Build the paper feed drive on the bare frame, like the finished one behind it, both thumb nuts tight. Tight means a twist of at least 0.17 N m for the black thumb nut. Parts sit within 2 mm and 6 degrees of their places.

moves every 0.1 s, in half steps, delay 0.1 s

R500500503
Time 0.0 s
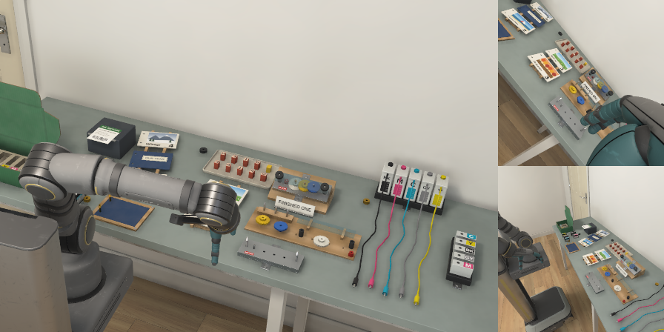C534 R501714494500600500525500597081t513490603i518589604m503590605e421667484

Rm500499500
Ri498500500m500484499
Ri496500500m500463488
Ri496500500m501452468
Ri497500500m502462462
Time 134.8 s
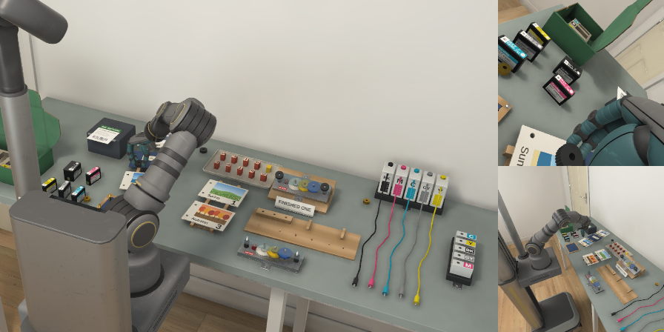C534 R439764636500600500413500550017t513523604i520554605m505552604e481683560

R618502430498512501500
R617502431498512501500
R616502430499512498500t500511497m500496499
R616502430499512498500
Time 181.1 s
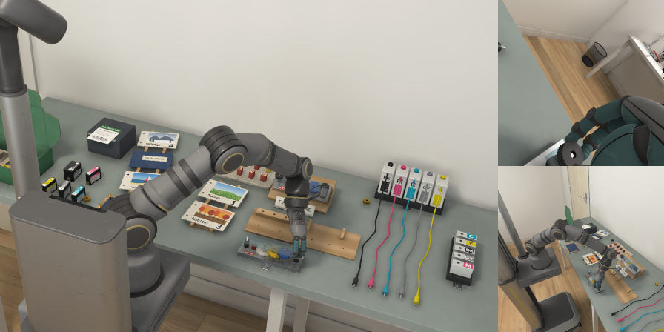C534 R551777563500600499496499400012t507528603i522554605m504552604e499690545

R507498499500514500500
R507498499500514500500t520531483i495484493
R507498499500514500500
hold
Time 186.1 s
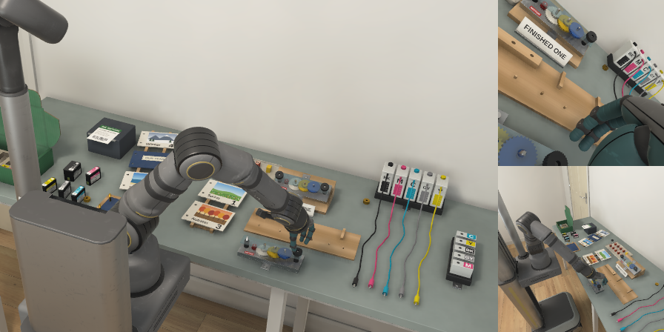C534 R552769562500600501562499578032t513517605i520562605m505562605e486671513

R500484500
hold
hold
R501500502
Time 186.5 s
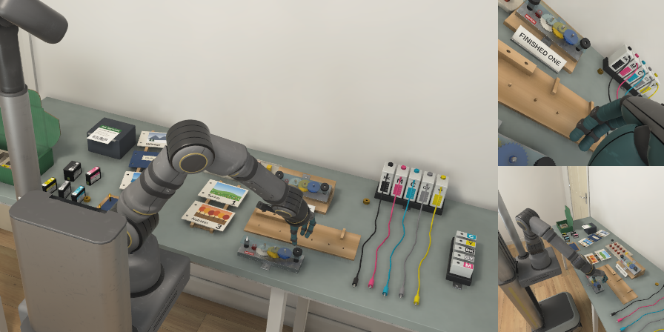C534 R552765562500600501562499578032t513517605i520562605m505562605e483669514

hold
R501500502
hold
R501500502
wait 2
B501504500
B506514500
B512528499
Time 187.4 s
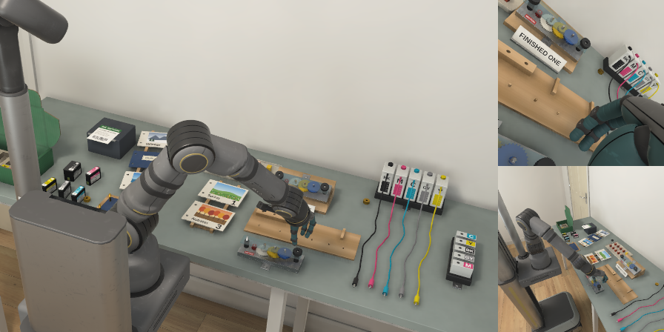C534 R551765563500600501562499578032t513517605i520562605m505562605e483669514

B517540499
B520549499
B522552498
B521550498
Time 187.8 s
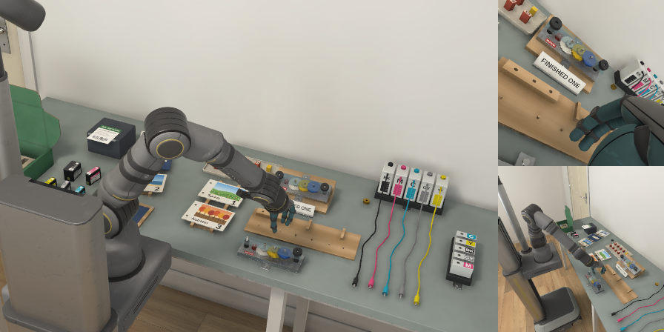C534 R534765578500600501563499578032t513517605i520562605m505562605e465669530

B518543499
B513532499
B508518499
hold
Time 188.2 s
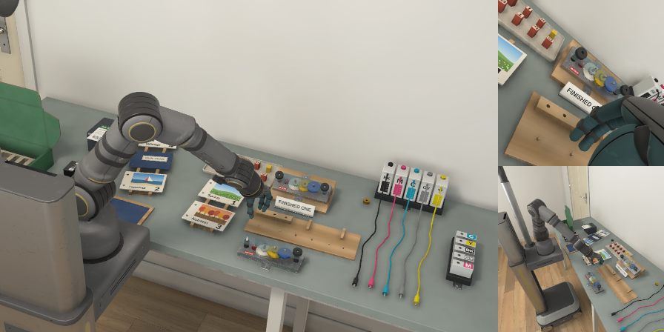C534 R523765588500600500563499578032t513517605i520562605m505562605e454669540

hold
hold
hold
hold
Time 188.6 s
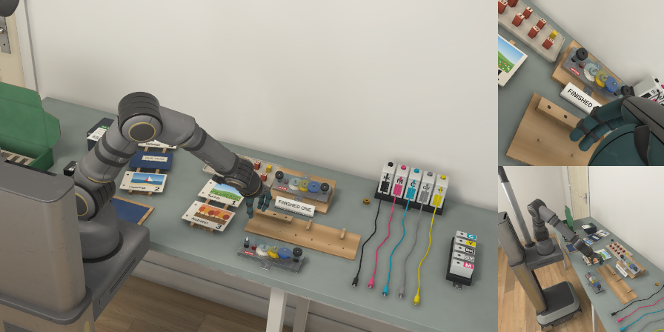C534 R523765588500600501563499578032t513517605i520562605m505562605e454669540

R492500519500498500500
R485500538
R473502565500494500500
R465502585500494500500
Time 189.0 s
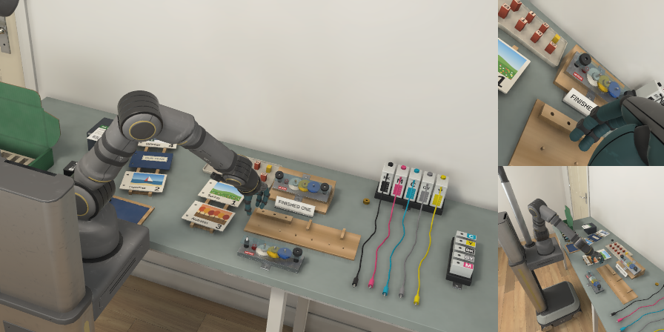C534 R521765594500600501562499579032t513517605i520562605m505562605e454668542

R458504604500492500500
R454502612500490500500
R452502616500490500500
R451502617500490500500
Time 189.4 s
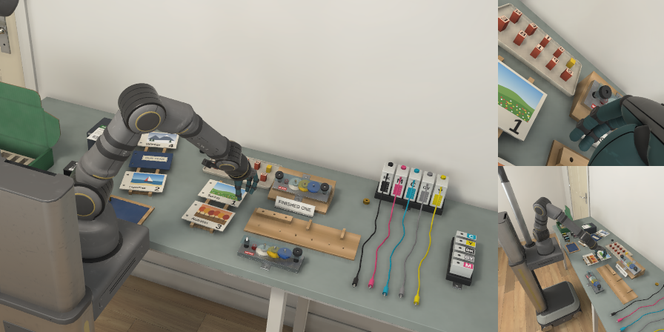C534 R513766613500600500557500582032t513517605i520562605m505562605e454668552

R452502619500490500500
R450502620500490500500
R450502620500490500500
R450502620500490500500
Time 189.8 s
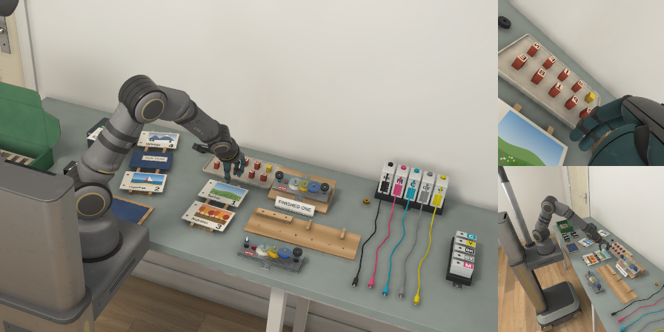C534 R505766631500600500553500585032t513517605i520562605m505562605e453670562

R449502618500490500500
R449502618500490500500
R449502618500490500500
R449504618502490499500
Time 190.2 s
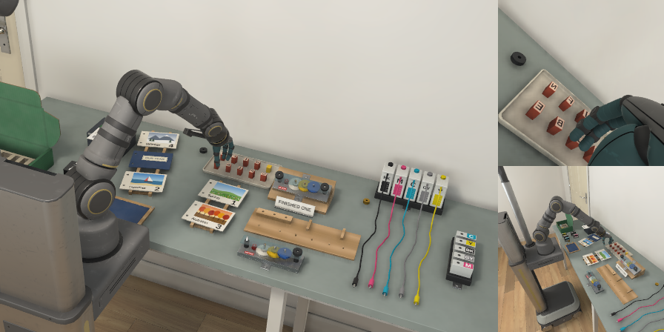C534 R495767655499600500547501588032t513517605i520562605m505562605e448675579

R452506619502490499500
R451508617502490499500
R452514613500492500500
R453522607500492500500
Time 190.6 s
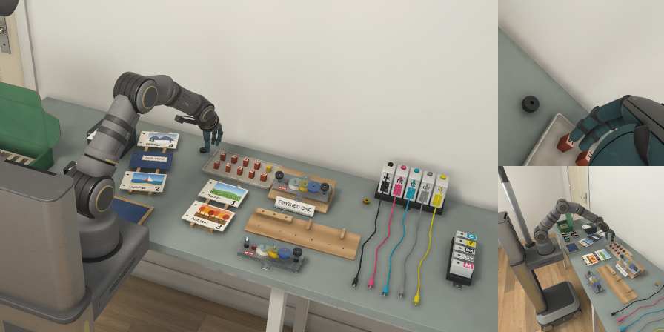C534 R487768673500600500542500591032t513517605i520562605m505562605e444681589

R462532593502492499500
R468540575502494499500
R482546548502496499500
R489544527
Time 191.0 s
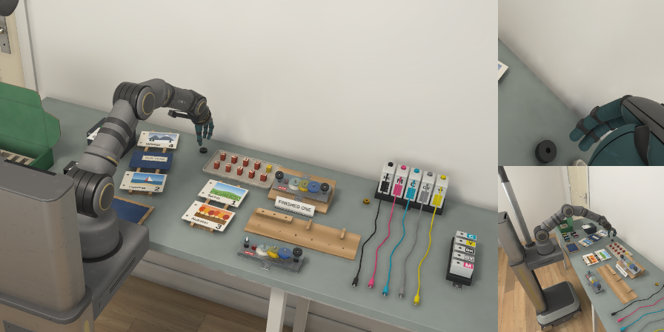C534 R481774689500600499538501592032t513517605i520562605m505562605e441692600

R498530510
hold
hold
R502500499
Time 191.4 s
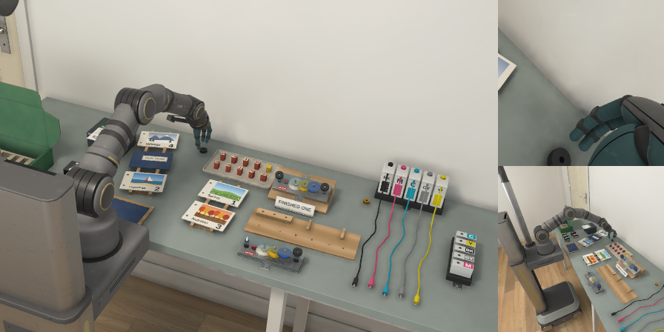C534 R480779692500600500538500593032t513517605i520562605m505562605e441698603

hold
hold
hold
R500500497
R500498497
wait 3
